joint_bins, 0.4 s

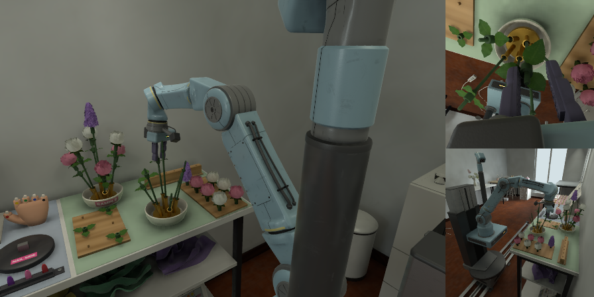R joints -4 33 3 68 -22 97 -50, 627 80 196, -4 14 -99, 43 -89 -15, 28. Torso joints 357. Base. Camera -179 392 534, 76 -55 -35, -59 -81 0

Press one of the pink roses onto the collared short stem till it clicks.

127 128 128 127 128 129 128 98 128 128 128 128
